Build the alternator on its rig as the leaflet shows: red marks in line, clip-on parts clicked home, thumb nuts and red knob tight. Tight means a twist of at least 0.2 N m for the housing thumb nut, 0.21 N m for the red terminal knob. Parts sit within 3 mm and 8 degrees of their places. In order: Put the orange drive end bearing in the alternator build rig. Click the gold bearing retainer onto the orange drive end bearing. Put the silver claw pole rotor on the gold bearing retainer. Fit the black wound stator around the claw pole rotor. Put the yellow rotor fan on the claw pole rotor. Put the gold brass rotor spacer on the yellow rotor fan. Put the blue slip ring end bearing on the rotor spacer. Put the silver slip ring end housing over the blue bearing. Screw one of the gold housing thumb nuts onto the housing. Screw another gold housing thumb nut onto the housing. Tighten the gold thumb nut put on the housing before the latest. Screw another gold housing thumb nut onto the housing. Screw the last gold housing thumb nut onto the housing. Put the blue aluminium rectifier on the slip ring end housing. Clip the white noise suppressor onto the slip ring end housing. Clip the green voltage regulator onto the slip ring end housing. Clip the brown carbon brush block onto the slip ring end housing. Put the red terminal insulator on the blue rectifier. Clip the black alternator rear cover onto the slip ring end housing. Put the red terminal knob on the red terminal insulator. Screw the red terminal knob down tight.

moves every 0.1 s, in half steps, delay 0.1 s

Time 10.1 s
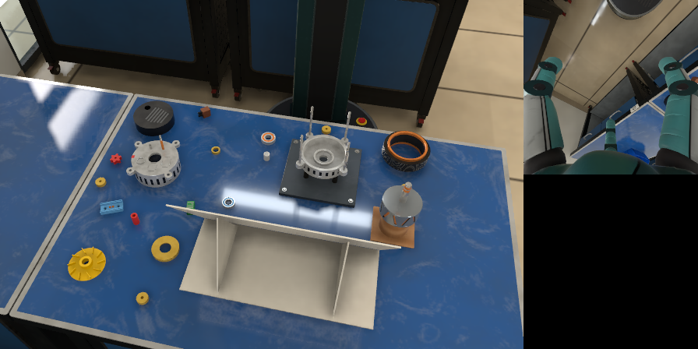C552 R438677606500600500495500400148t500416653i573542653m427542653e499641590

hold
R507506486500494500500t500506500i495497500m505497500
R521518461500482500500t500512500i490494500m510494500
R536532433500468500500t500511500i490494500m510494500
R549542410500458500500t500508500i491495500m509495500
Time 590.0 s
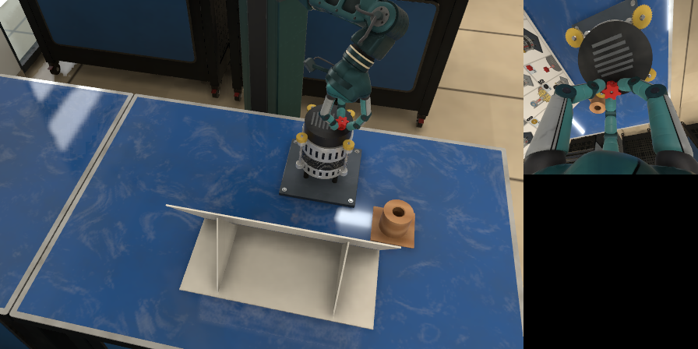C552 R543695439500600500588500547023t500481652i518510652m483510652e516633496

R501498498500518500500
hold
hold
Rt500507497i492496497m509496496
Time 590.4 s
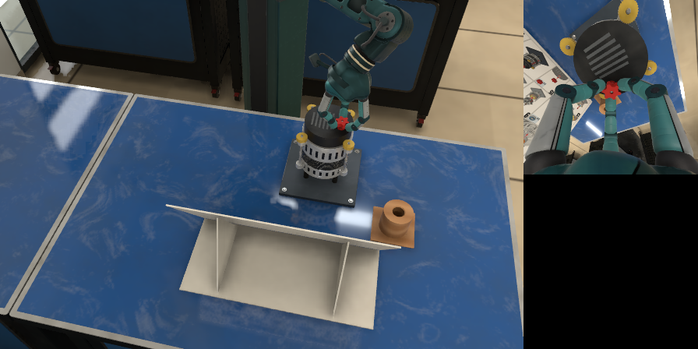C552 R543695439499600499596501528023t500481652i518510652m483510652e518624493

R503500499501496498500t500502499i497498499m503499499
R503500499501482498500t500499500i501500500m499500500
R503500499501466498500t500499500i501501500m499501500
R502500501500458500500t500499500i501501500m498501500
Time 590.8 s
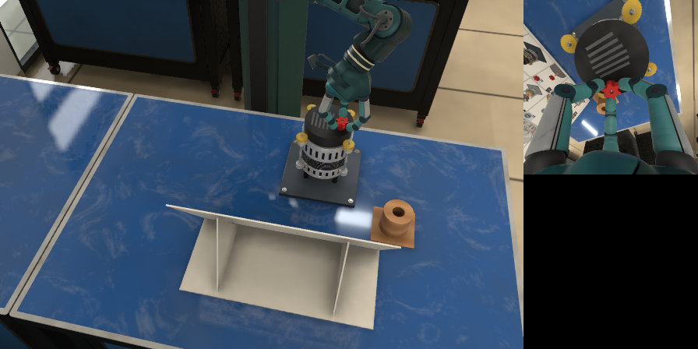C552 R543695439500600500593500536026t500480653i520511653m482510653e517628494

R500500500500458500500t500498500i502501500m497501500
R500500500500458500500
R500502500500444500500t500499499
R499502502500416500500t500499500
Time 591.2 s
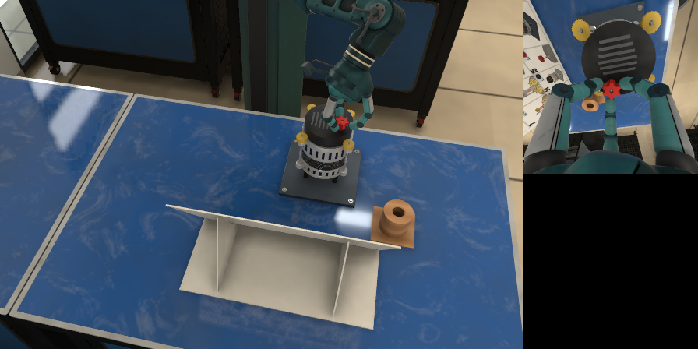C552 R543695439500600500577500564031t500477653i521512653m480512653e513640499

R499500502500394500500t500499500i499500500
R497500501500386500500
R497500501500386500500t500505500i495497500m505497500
R497500501500386500500
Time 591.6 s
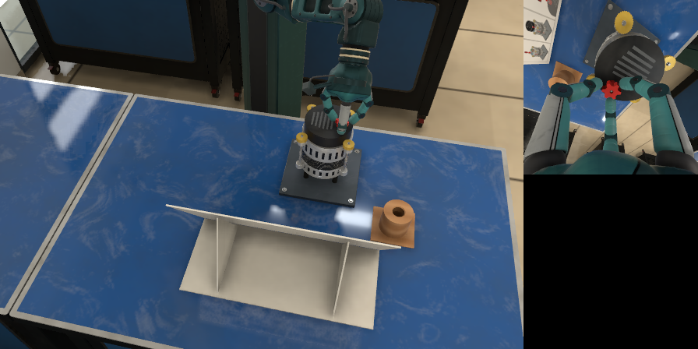C552 R543695439500600501512499599031t500477653i521512653m479512653e506653505

R498500499498410499500i496497500
R499500497498456499500t500503498i496498498m504498498
R500500500501514498500t500505497i492496496m508495495
R500500500501570498500t500507496i489494494m512493493
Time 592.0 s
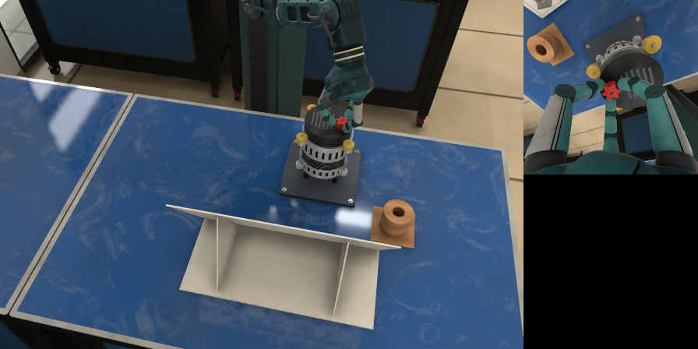C552 R543695439500600500462500593025t500480653i519511653m481511653e500658506

R500500500500602500500
R500500500499612502500m510494495
R500498500499616502500
R500498500500616500500
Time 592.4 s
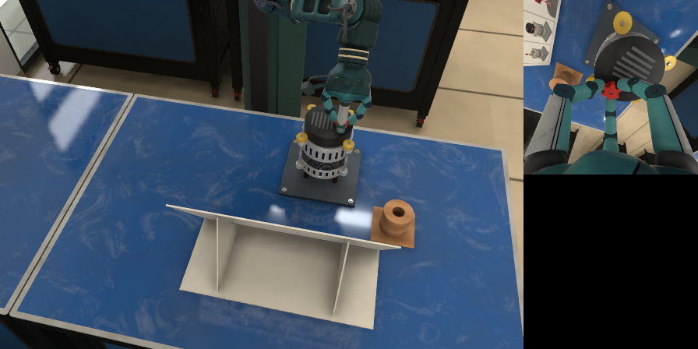C552 R543696439500600500524500597023t500481652i518510652m483510652e506653505

R501498498499600502500
R501498498501572503500
R501498498502552501500
R501498498500546500500
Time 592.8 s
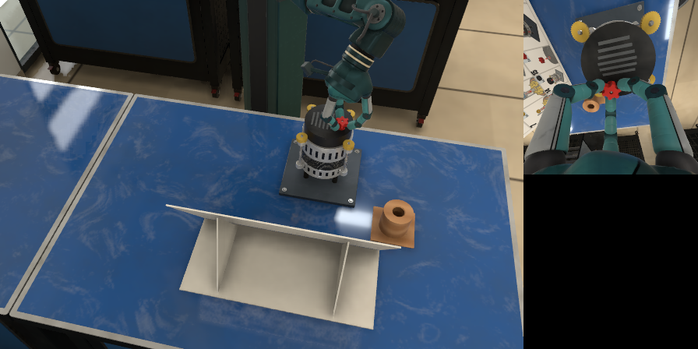C552 R543696439500600500583500555023t500481652i518510652m483510652e514640499

R501498498500544500500
R501498498500536500500t500504498i494496497m506497497
R501498498500520500500t500501500i499499500m501499500
R501498498500500500500t500499500i501500500m499500500
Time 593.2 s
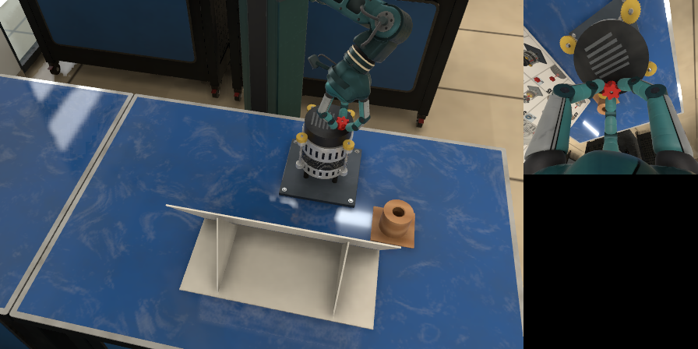C552 R543696439500600500595500530024t500480652i518511652m483510652e517626494

R501498498500478500500t500499500i501501500m498501500
R502500501501464498500t500498500
R501502503501460498500i500500499
R499500502500458500500
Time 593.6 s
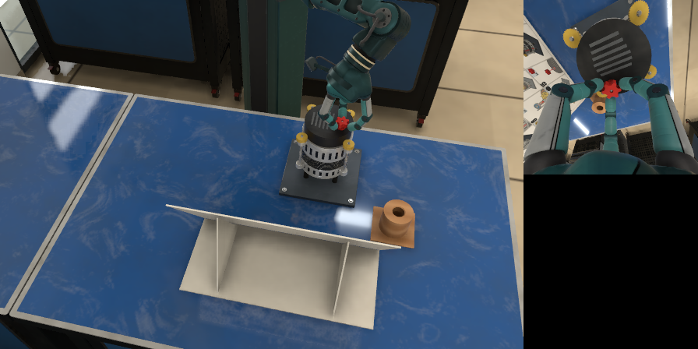C552 R543695439500600500589500545029t500478652i520512653m481511652e516633496

R499500502499456502500
R499500502500434500500
R500502500500408500500
R497502501500392500500m499500500
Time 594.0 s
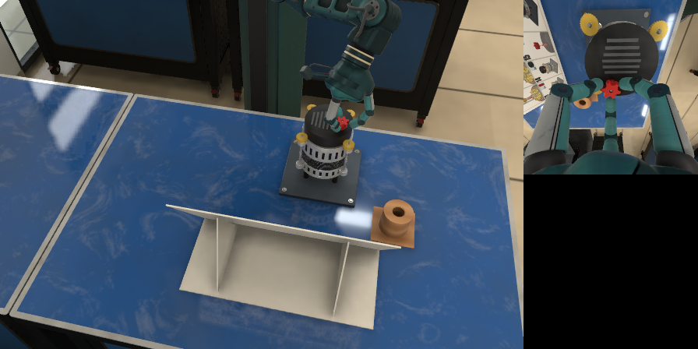C552 R544695439500600500562500578029t500477652i521512652m481511652e512644501

R497500501500386500500t500501500i499500500m501500500
R497500501500386500500t500504500i501500500m504498500
R498500499500390500500
R498500499498424499500t500501499i498499499m502499499
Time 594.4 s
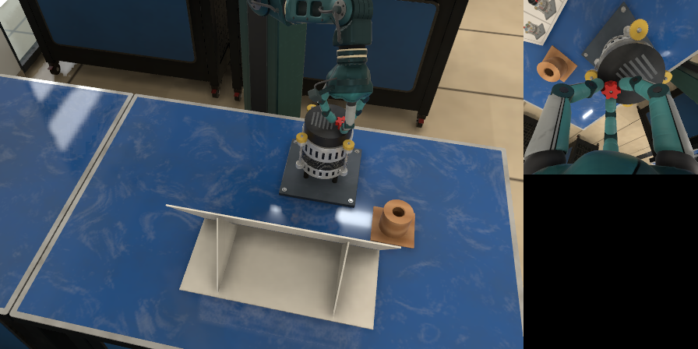C552 R543695439500600500495500600028t500479652i520512652m481511652e503656506

Rt500503498i493496498m506497497
R497502501501532498500t500506497i489494496m510494495
R497500501503582499500t500503499i493496498m507496497
R500500500502608501500t500503499
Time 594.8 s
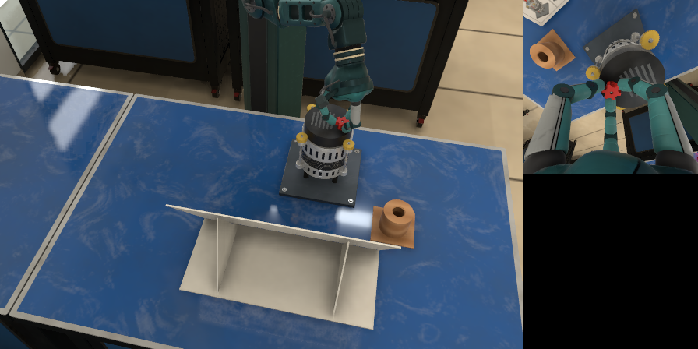C552 R543695439500600500480500598024t500481651i518510651m482510652e500658506

R500500500499614502500t500504498i494496497m508495496
R502500501499614502500t500505498i492496496m509494495
R502500501500612500500t500506498i491495496m510494495
R500498500500592500500m509494495
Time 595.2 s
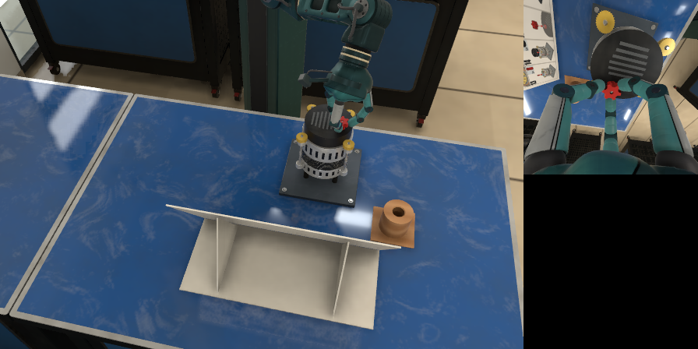C552 R543696439500600500558500581024t500481651i518511651m483510652e509649503

R500498500499564502500
R503498499502548501500t500504498i493496497m507495496
R503500499500542500500t500505498i492495496m508495496
R503500499500542500500i491495496m509495496
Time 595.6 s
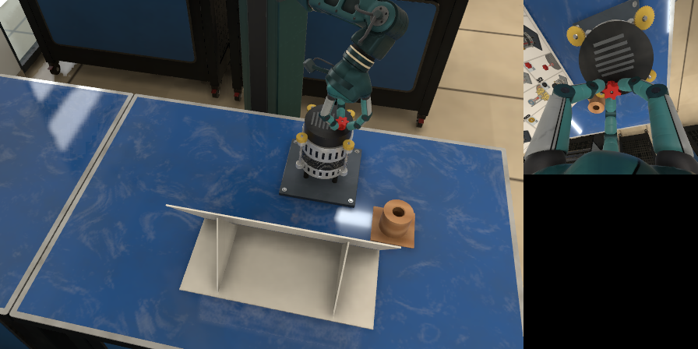C552 R543695439500600500589500546024t500481651i518511652m483510652e515636497

R502498501501534498500
hold
Rt500504498i493496497m507495497
R503498499500500500500i494497497m506496497
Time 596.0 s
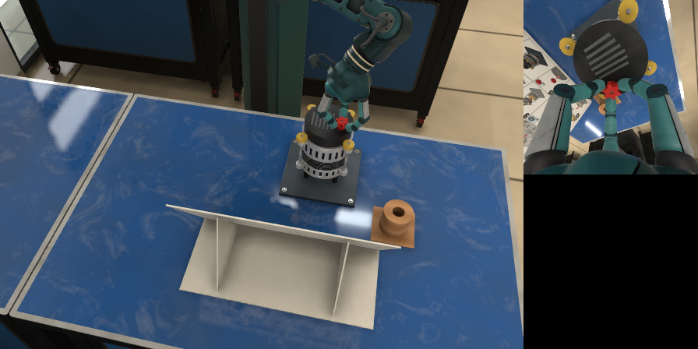C552 R543696439500600500596500529024t500481651i518511651m483510652e517625493

Ri493496497m507495497
Rt500505498i492495496m508495496
Rt500506498i491495496m508494496
Rt500503499i495497498m504497498
Rt500499500i500500501m499500500
R503500499500490500500i501501500
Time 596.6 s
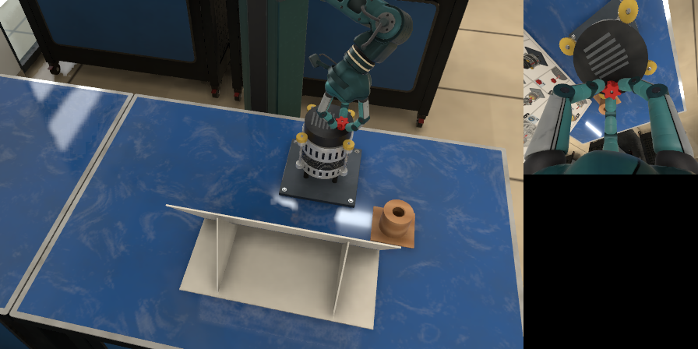C552 R543695439500600500596500528024t500481652i519511652m483510652e518623493

R503500499500474500500t500499500m499501500
R500502500500464500500
R499502502500460500500
R497500501500458500500
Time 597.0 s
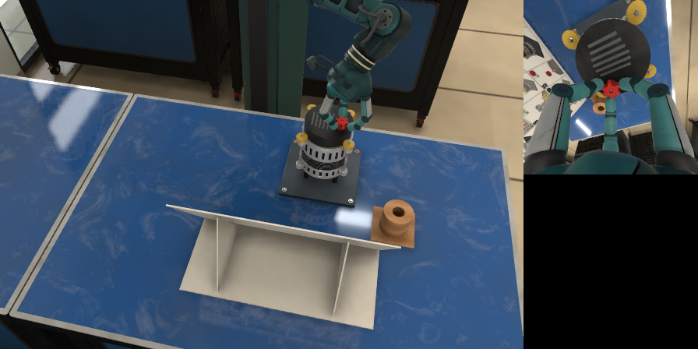C552 R543695439500600500590500543028t500478652i520512652m481511652e516633496

R499500502500456500500t500501499
R500502500500434500500
R500502500500404500500
R497500501500390500500
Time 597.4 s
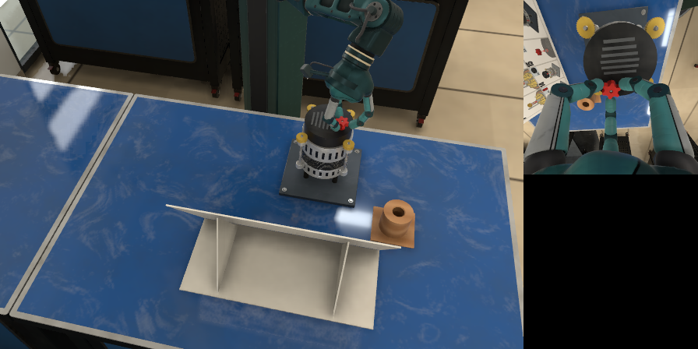C552 R543695439500600500574500567028t500479652i520512652m481511652e512644501

R497500501500386500500t500498501i501501501m501499501
R498500499501386498500t500499501i499500500m501500500
R498500499499392497500t500503499i495497498m505497497
R498500499498428499500t500507497i490494496m510494495
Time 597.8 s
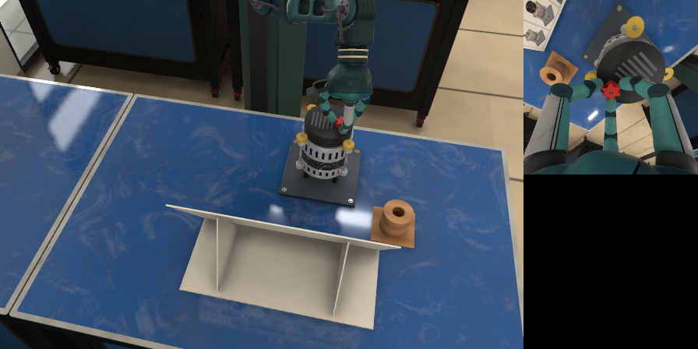C552 R543696439499600501503499600029t500478652i521512652m481511653e503656506

R498500499498476499500t500508497i490494496m511494495
R498500499500538500500t500505498
R498500499502586501500i491495496
R500500500502610501500
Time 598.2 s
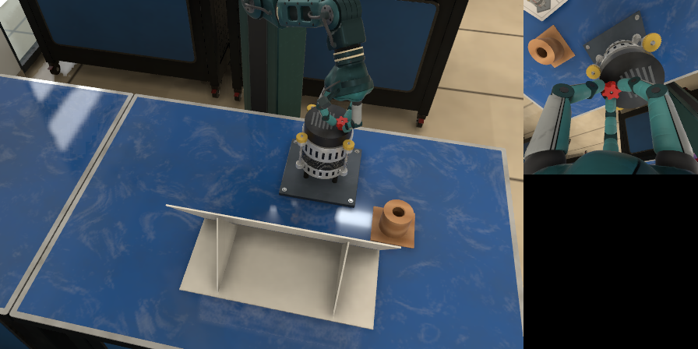C552 R543696439500600500466500594024t500481651i518510651m482510652e500658506

R500500500500614500500
R500500500500614500500
R500500500499612502500
R500498500499590502500
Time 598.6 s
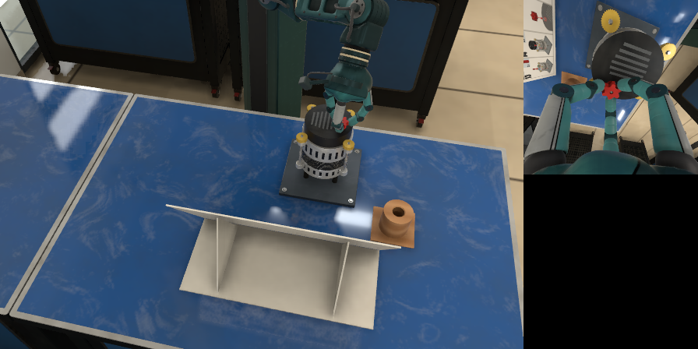C552 R543696439501600501551499586023t500481651i518510651m483510651e509649503

R500498500499562502500
R501500498500546500500t500504499i493496497m508496497
R501500498500542500500t500502499i494497497m506497497
R501500498500542500500t500503499
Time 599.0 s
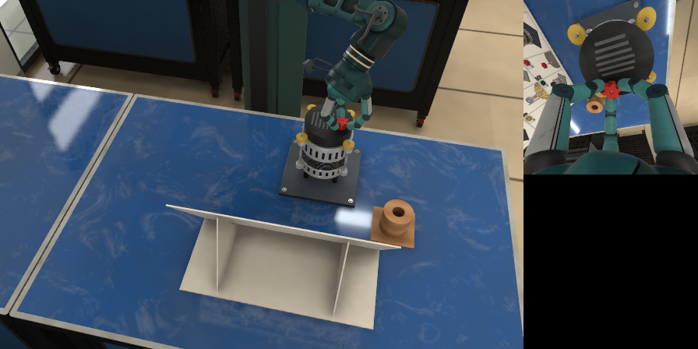C552 R543696439500600500585500552024t500481651i518511651m483510651e515636497

R500500500500532500500t500501500i497498499m503498499
Rt500501500i499500500m500500501
R500500500501490498500t500499500i501500500m499500500
R500500500501468498500
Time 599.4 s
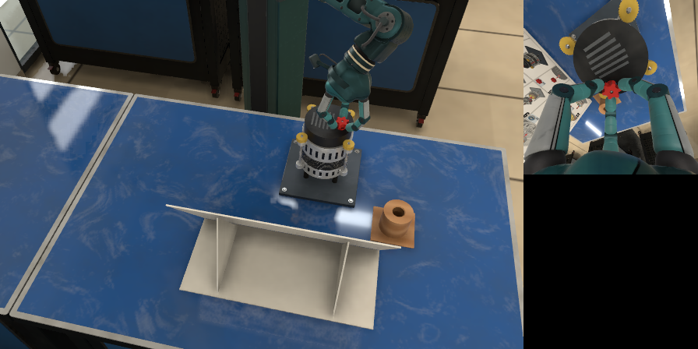C552 R543696439500600500596500529025t500480652i519511652m482510652e518624493

R500502500500454500500
R499500502499450502500
R499500502500448500500
R500502500500428500500t500501499
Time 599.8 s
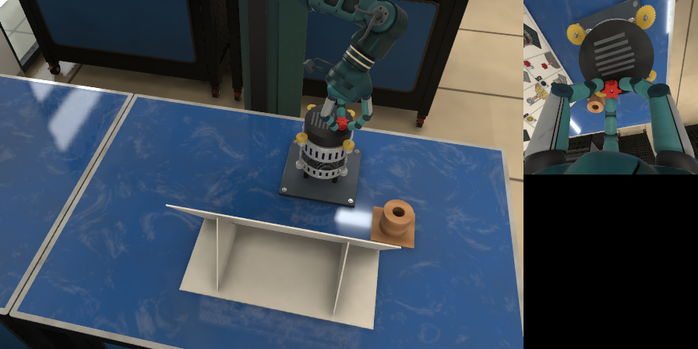C552 R543695439500600500586500551027t500478652i520512652m482510652e514638498

R500502500500404500500i499499500
R499500502500390500500
R497500501500386500500t500497502i501501501m500500501
R497500501500386500500t500498501i499500500
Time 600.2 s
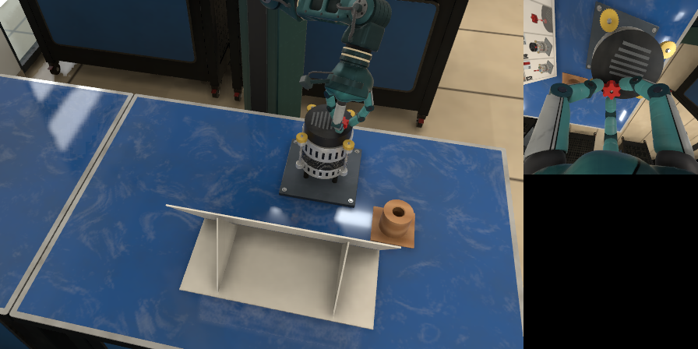C552 R544696439500600500544500590027t500479651i520512652m482511652e507652504

R498500499498392499500t500502499i495497498m505497498
R498500499498428499500t500507497i490494496m510495495
R498500499501476498500t500507497i490494495m511494494
R498500499503538499500i491495496m510494495
